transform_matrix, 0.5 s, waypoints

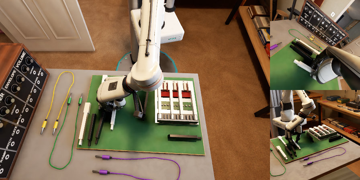R 609 -318 898, -2 -2 -100, -32 -95 3, 7, tips 21 51 177, 34 79 179, 9 81 178, -14 57 87, -30 57 78. Camera 894 -259 1545, -47 7 -88, 20 98 -3
matrix: 0.947 -0.320 -0.020 0.609 -0.321 -0.947 -0.020 -0.318 -0.012 0.026 -1.000 0.898; gripper: 0.007; thumb: 0.021 0.051 0.177; index: 0.034 0.079 0.179; middle: 0.009 0.081 0.178; ring: -0.014 0.057 0.087; little: -0.030 0.057 0.078

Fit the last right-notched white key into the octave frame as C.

matrix: 0.947 -0.320 -0.020 0.609 -0.320 -0.947 -0.020 -0.308 -0.013 0.025 -1.000 0.936; gripper: 0.000; thumb: 0.023 0.067 0.172; index: 0.032 0.070 0.176; middle: 0.008 0.073 0.175; ring: -0.015 0.059 0.081; little: -0.030 0.058 0.073
